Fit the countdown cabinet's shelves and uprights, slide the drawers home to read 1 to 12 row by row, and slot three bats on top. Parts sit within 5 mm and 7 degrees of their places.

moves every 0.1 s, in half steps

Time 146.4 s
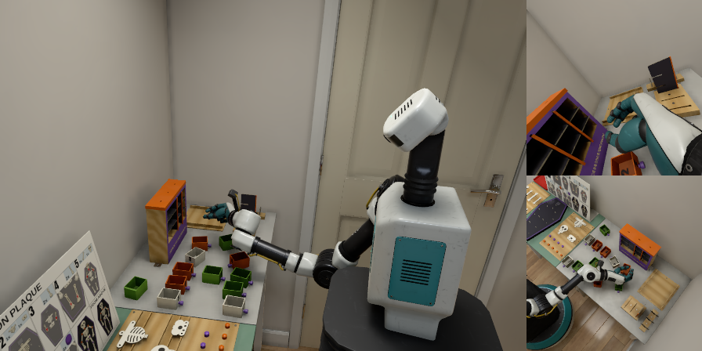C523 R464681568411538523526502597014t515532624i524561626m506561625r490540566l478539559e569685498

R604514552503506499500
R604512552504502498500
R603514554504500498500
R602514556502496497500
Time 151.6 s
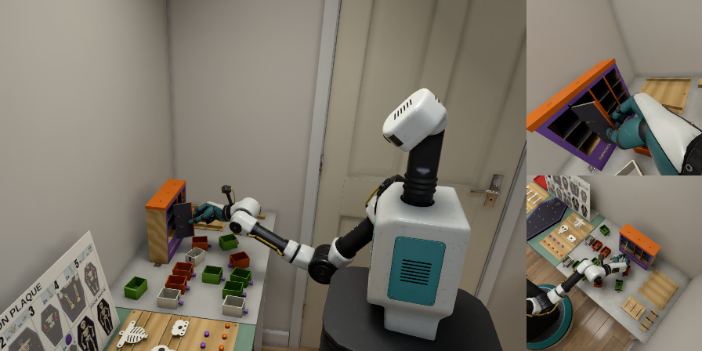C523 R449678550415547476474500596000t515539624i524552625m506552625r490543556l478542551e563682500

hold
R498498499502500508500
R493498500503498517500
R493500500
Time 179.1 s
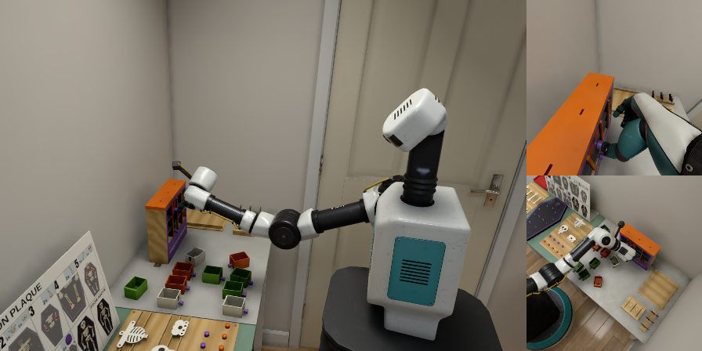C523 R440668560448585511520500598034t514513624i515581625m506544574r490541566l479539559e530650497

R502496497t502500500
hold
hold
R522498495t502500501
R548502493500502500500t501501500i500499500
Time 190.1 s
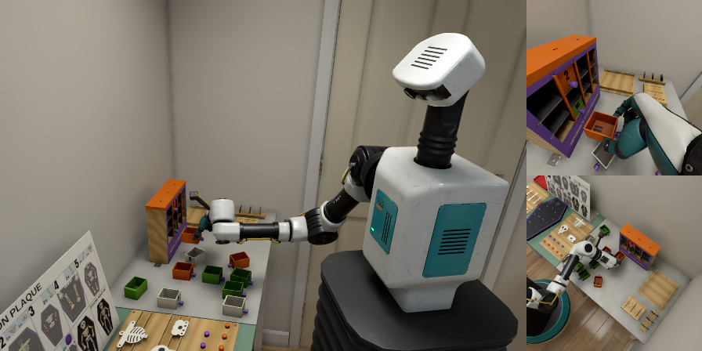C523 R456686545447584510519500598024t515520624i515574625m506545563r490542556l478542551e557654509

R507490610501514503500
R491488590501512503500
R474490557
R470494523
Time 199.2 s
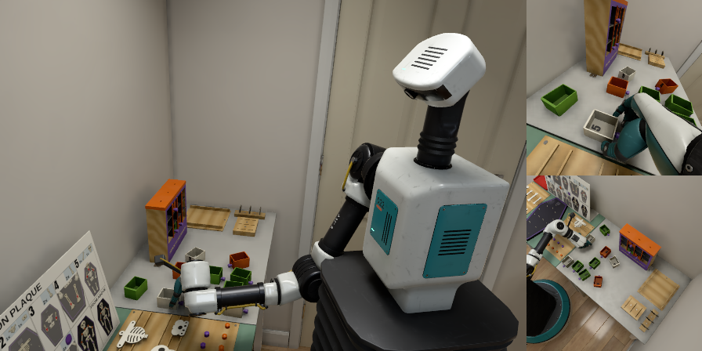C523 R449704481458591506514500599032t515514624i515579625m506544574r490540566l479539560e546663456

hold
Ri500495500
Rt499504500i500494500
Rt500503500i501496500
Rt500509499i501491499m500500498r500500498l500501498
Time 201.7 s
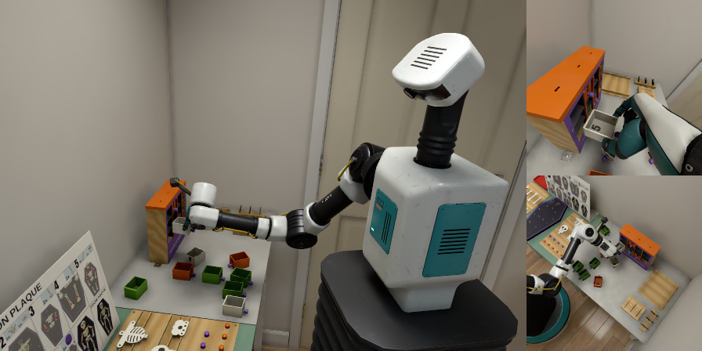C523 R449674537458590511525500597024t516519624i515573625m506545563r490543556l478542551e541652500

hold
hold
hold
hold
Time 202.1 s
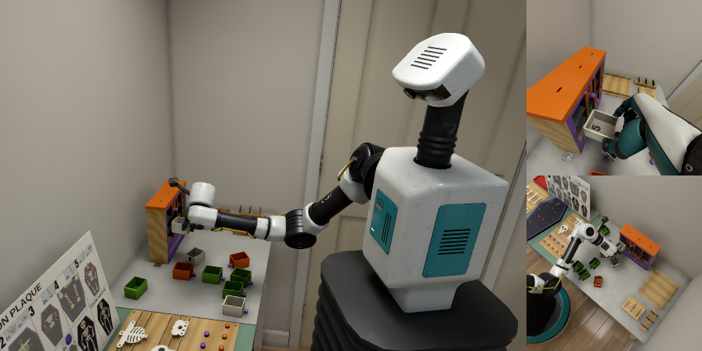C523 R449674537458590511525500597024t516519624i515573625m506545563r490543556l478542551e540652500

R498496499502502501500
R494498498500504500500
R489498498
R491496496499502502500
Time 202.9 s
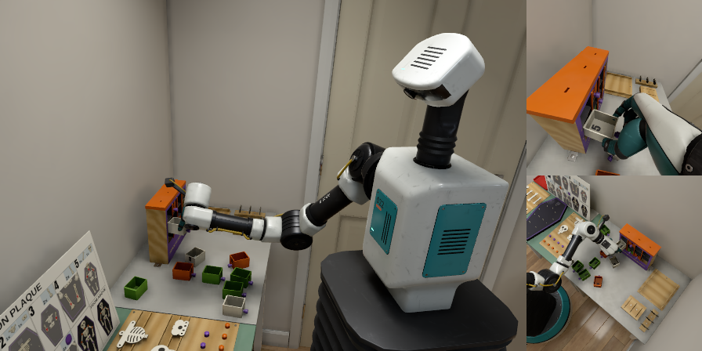C523 R446674536457590511526501597024t516519624i515573625m506545563r490543556l478542551e537652497

R499496504500486500500
R500496507500484500500
R499494509502484501500
R496496509500488500500
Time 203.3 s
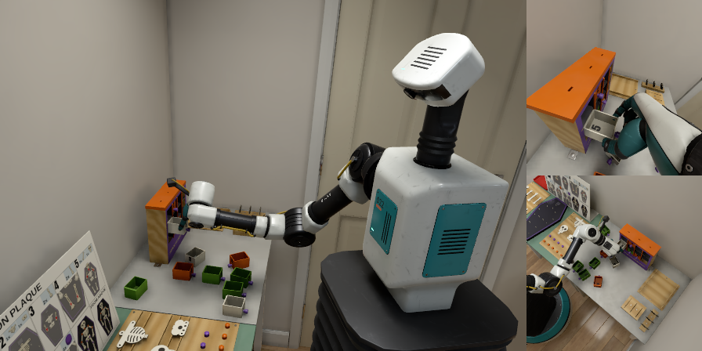C523 R445674538456590507516500599024t516519624i515573625m506545563r490543556l478542551e540651501

R491494506500492500500
R490496501
R486496500
R481498500
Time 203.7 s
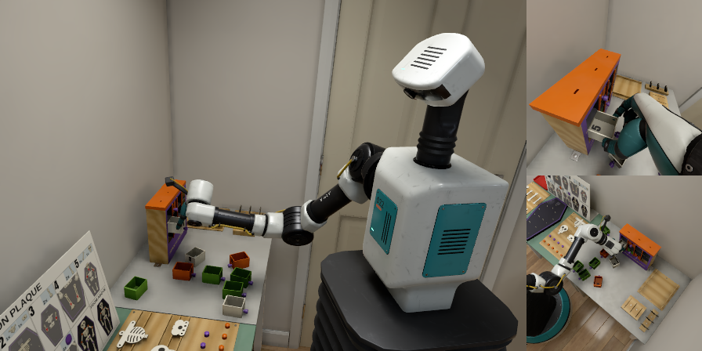C523 R442674539457590505514500599024t516519624i515573625m506545563r490543556l478542551e538650501

R480498501
R480498501
R482496502
R486494500
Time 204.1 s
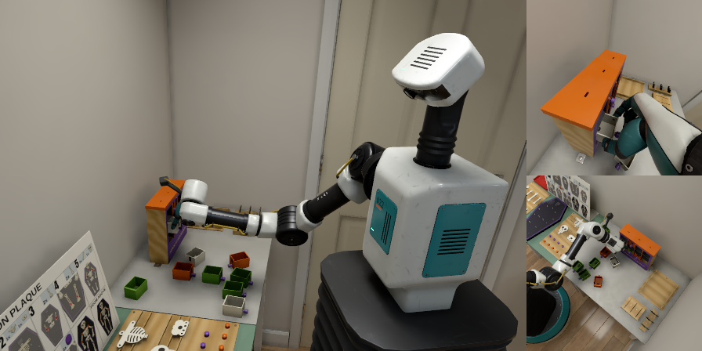C523 R438674539457590505514501599024t516519624i515573625m506545563r490543556l478542551e534649498

R493496500
R498496499
hold
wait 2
Rt502513498i501488498
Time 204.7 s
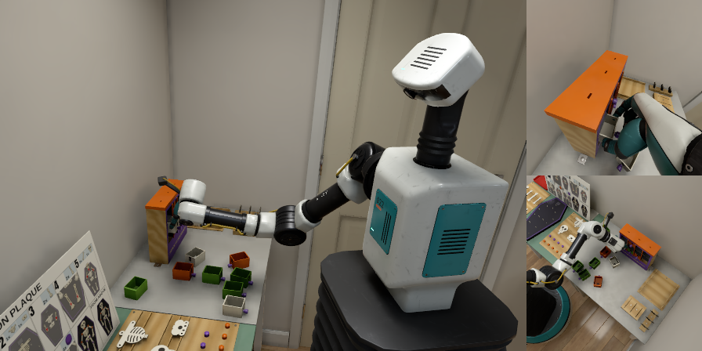C523 R437674539457590506514500599024t516519624i515573625m506545563r490543556l478542551e533648498

Rt500504499i500496499
Rt500499500i500501500
Rt499497500i500503500
Rt500495500i501505500
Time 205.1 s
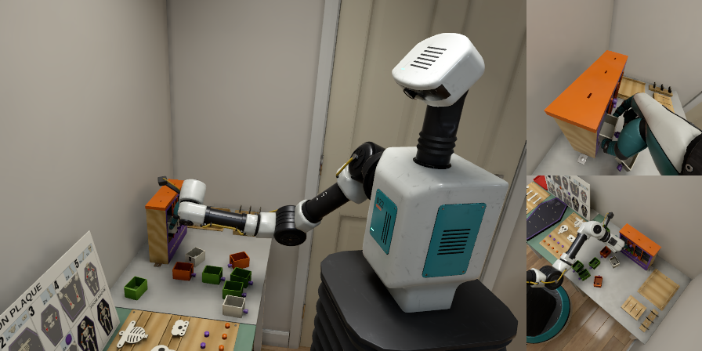C523 R437674539457590505514500599028t516517624i515576625m506545563r490543556l478542551e533648498

Rt499494500i500506500m500499505r500500503l501498503
Rt500496500m500498507r500499504l501497505
Rt500499500m500498508r500498507l500499503
R504496498m500500506r500499504l500499505
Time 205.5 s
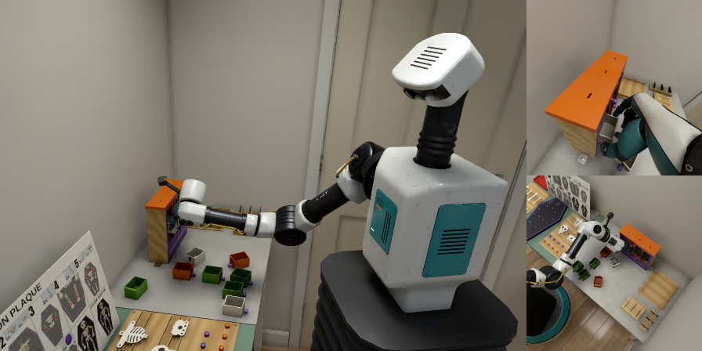C523 R437674539457590505514500599034t515513624i515581625m506543571r490541561l478540555e533648498

R518502498t500501500m500501504r500501504
R534508499501502498500r500500502l501499504
R545514508499506497500r500500502l501500502
R544514520499508497500m500500501
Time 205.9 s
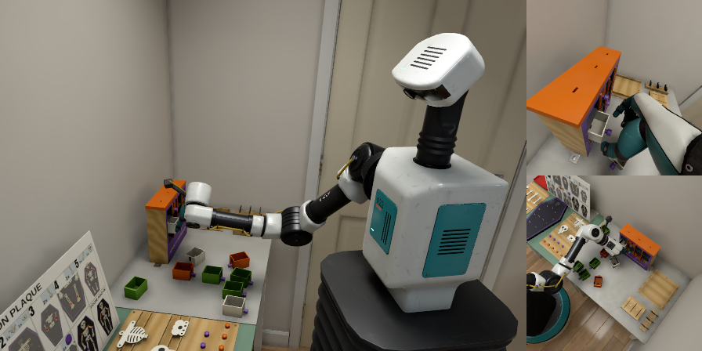C523 R443676540458590507516500599034t515513624i515581625m506544573r490541564l479539559e537650500

R530514532501508498500r500500501
R510512535501508498500r500499501l500500501
R487504527
R471500515i500499500r500499501
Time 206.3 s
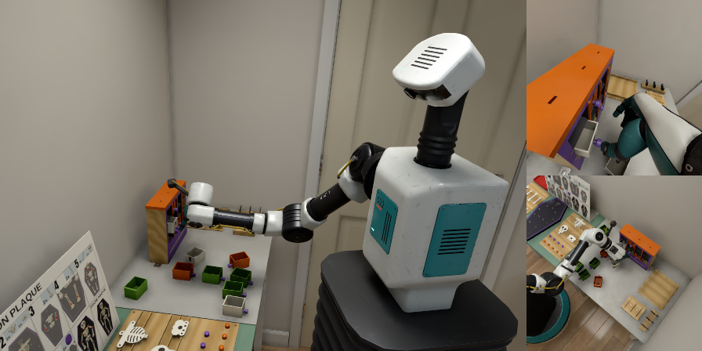C523 R444679547459591508520500598034t515513624i515581625m506544574r490540566l478539560e538649503

R466498504
R470496502
R483494501
hold
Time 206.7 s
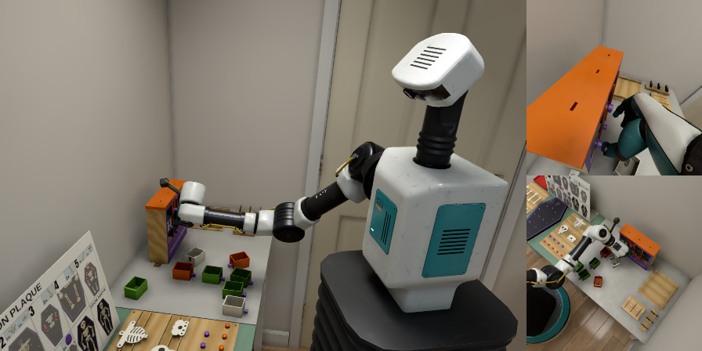C523 R439679547459591509520500598033t514513624i515580625m506544574r490540566l478539560e532647500

hold
hold
hold
R522498493
R543502483t501501500i500499500
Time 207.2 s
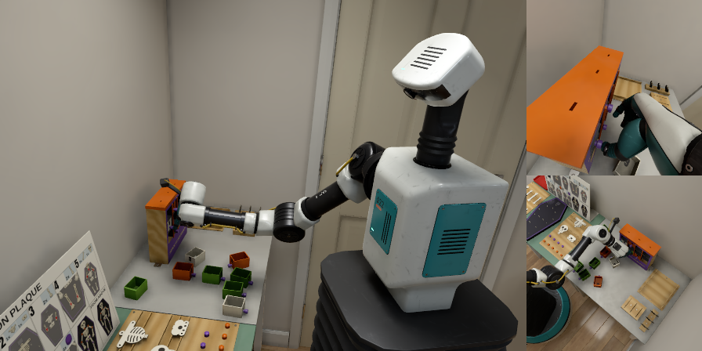C523 R439679547459591509520500598033t515513624i515580625m506544574r490540566l478539560e533647500

R554516459500498500500
R547530433500494500500
R534544412500492500500
R525548404500492500500
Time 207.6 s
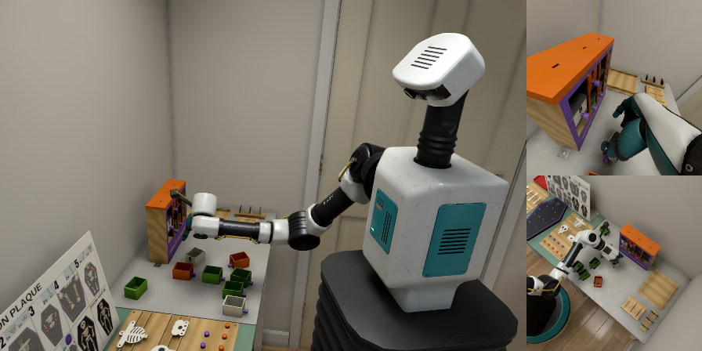C523 R449685536459591507517500599032t515514624i515579625m506544574r490540566l478539560e544655498

R520550405500492500500
R519548410500492500500
R516538429
R513526448
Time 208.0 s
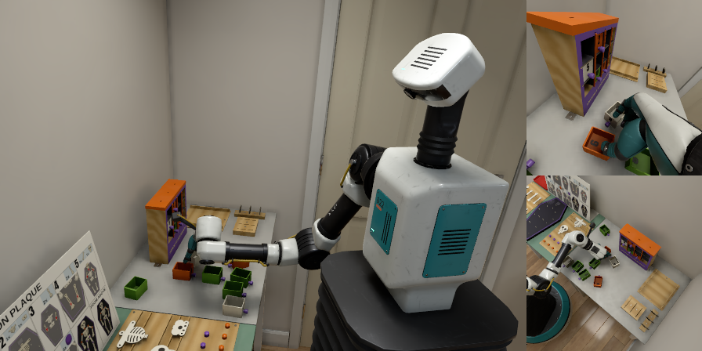C523 R452694519458591506512500599032t515514624i515579625m506544574r490540566l478539560e549661486

R508510474
hold
hold
hold
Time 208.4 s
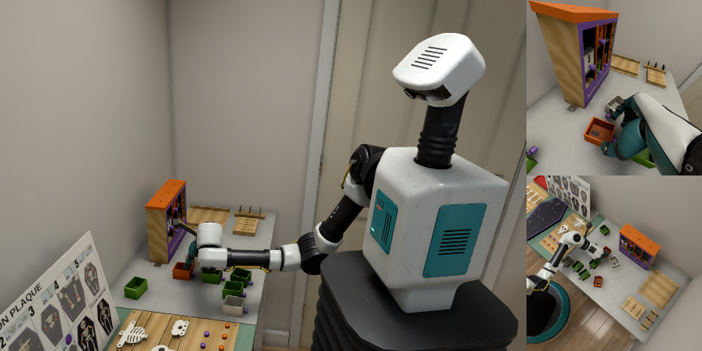C523 R453696516458591505512500599032t515514624i515579625m506544574r490540566l478539560e550662484

R501514498
R499530497
R499540497
R501536498
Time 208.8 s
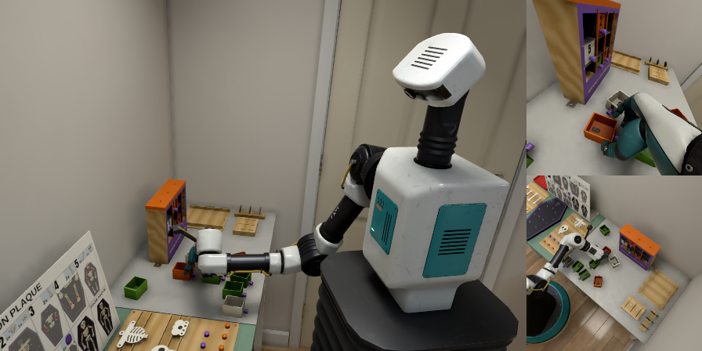C523 R453702516458591505512500599032t515514624i515579625m506544574r490540566l478539560e550663483

R501522498
hold
R501496498
hold
Rt500505500i500495500
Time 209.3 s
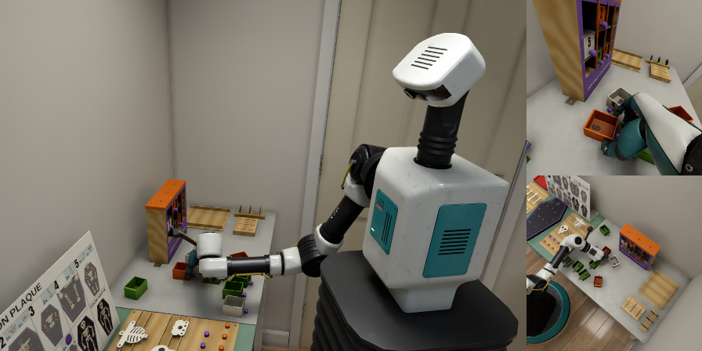C523 R453704516458591505512500599032t515514624i515579625m506544574r490540566l478539560e551663482

hold
Ri500495500
Rt500504500i500495500
Ri500496499
Rt501509498i501490498m500500497r500501498l501500498
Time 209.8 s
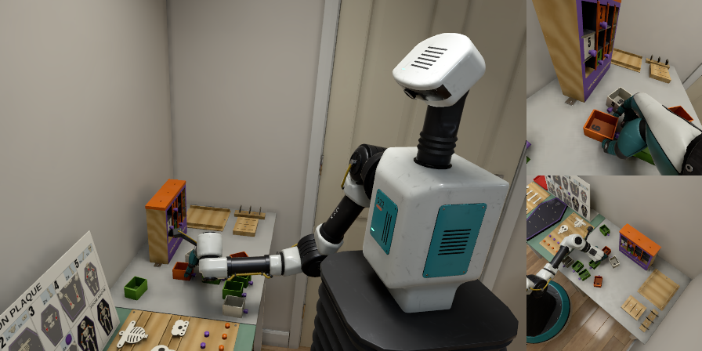C523 R453704516458591505512500599026t515518625i515574625m506544574r490540566l478539560e551663482

Rt501515497i502485497r500500497
Rt501516497m500500497l501500497
R501484498t501516497i502484497m500500497r500500497l501500497
R501462498m500500497r500500497
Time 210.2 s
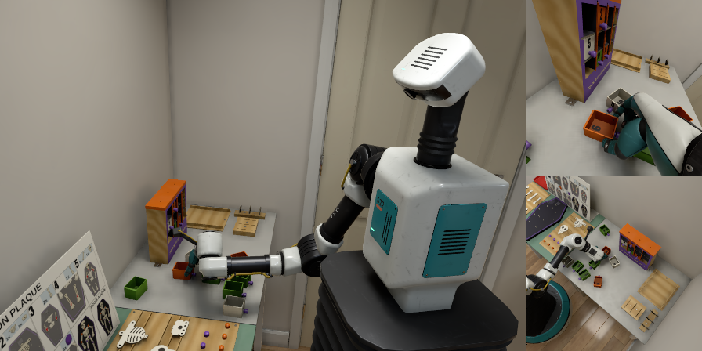C523 R453703516458591505512500599024t515519624i516573625m506544570r490540562l479539556e551663482

R501436503m500500497l501500498
R502418511m500500497r500500497l500500498
R505414532500504500500
R510422562499508502500t501516497m500500497r500501497l500500498
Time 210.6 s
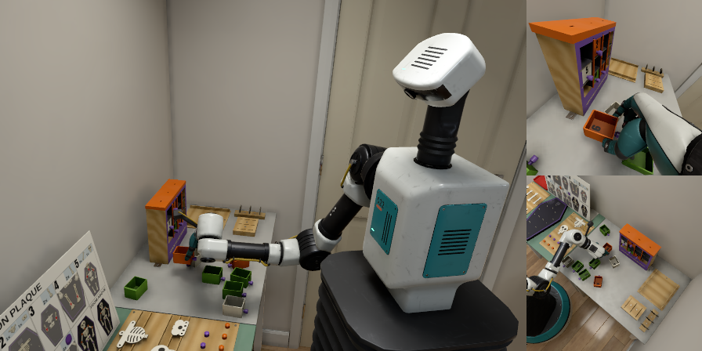C523 R454688520458591506514500599024t515519624i516573625m506544567r490540559l479539554e550661487

R512434587499512502500
R515442601499512502500m500500497r500501498l500501498
R511446603502512501500
R504448599502512501500
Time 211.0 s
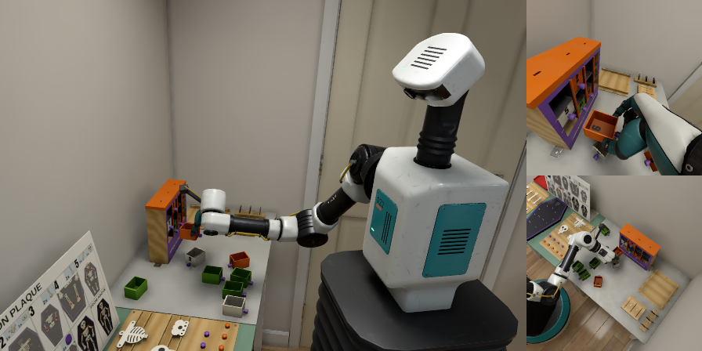C523 R455678540458590509522500598024t515519624i516573625m507544563r490541557l478540552e549654504

R490458580502510501500m500501499r500501499l500501499
R474472550
R471486522
R481492504r499501499l500501499
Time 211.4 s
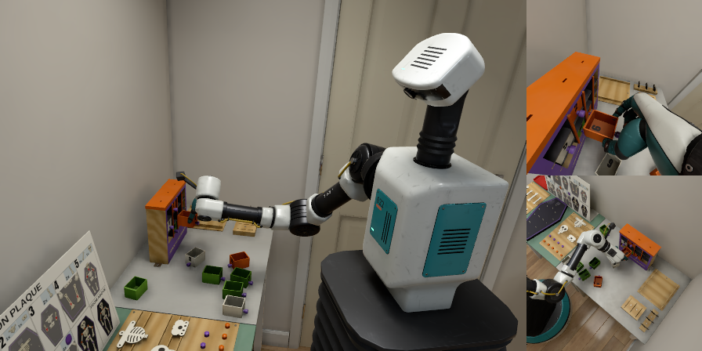C523 R451673549458590511525500597024t515519624i516573625m506545563r490542556l478541551e544648510

hold
hold
hold
hold
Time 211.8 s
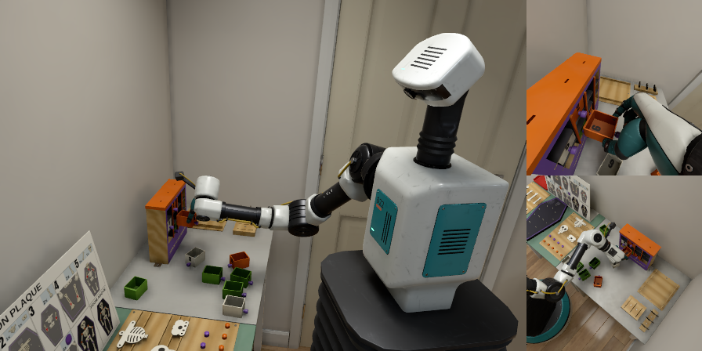C523 R450673549458590511525500597024t515519624i516573625m506545563r490542556l478542551e543648509

R496498499500504500500
R491498499499506502500
R488498499
R489498498
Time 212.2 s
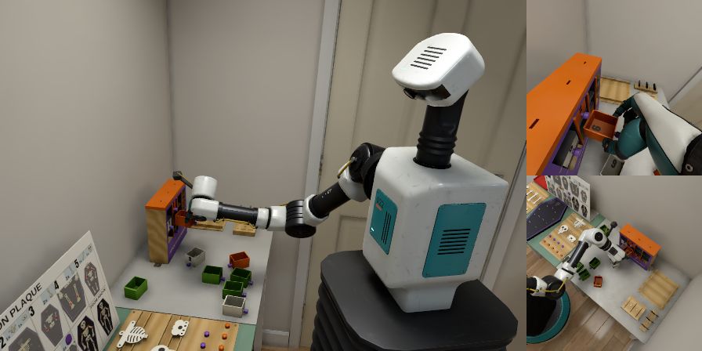C523 R448674549457590511528501596024t515519624i516573625m506545563r490542556l478542551e541648507

R492498497
R494496494
R496494495502498501500
R498496499502492501500
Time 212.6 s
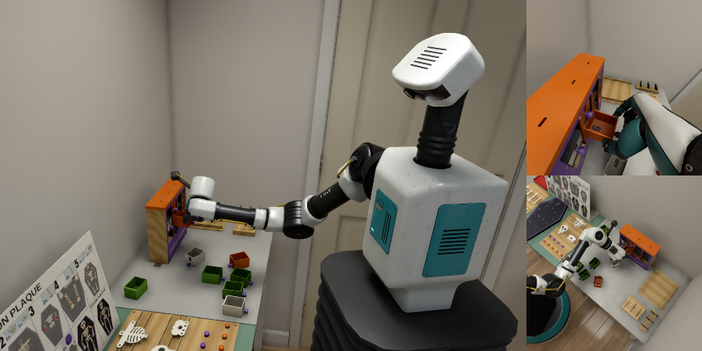C523 R447674549457590511527500596024t515519624i516573625m506545563r490542556l478542551e539648506

R501498503500488500500
R500496507500484500500
R496494509500484500500t502516497i501485497r500501500
R494496508500486500500
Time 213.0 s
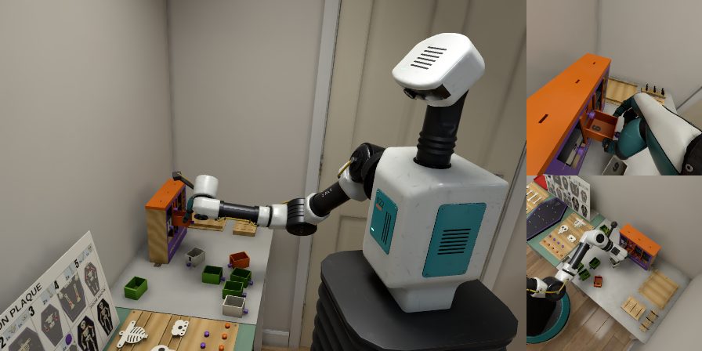C523 R446674550456590507517501599024t515519624i515573625m506545563r490543556l478542551e542647509

R494496506500492500500
R492496502
R486496500
R478496500
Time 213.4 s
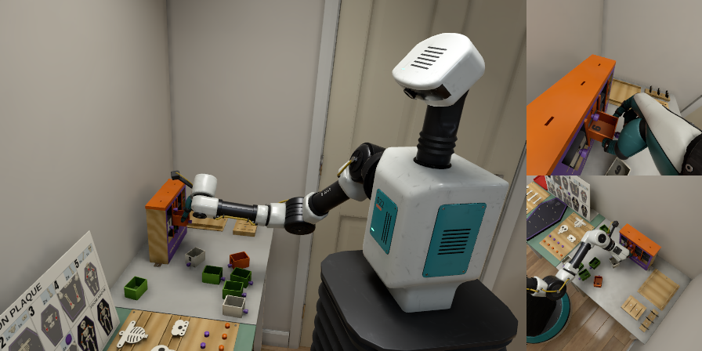C523 R444674551456590506514501599025t515519624i515573625m506545563r490543556l478542550e540646509

R474498502
R474496502
R478496500
R483496501
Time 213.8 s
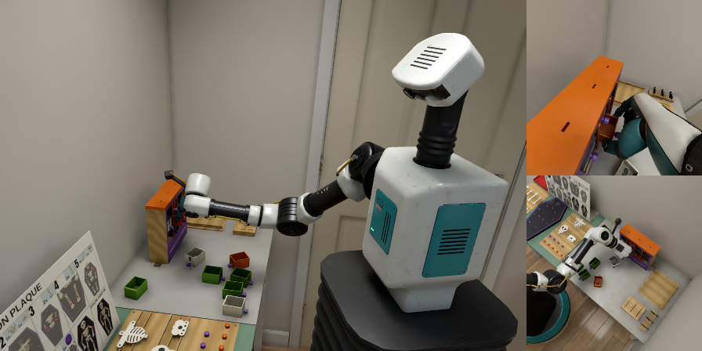C523 R439674552456590506514501599025t516519624i515573625m506545563r490543556l478542550e535645506

hold
R498496499
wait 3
Rt501512498i501489498
Rt500504499i500496499
Rt500499500i500501500
Rt500497500i500503500
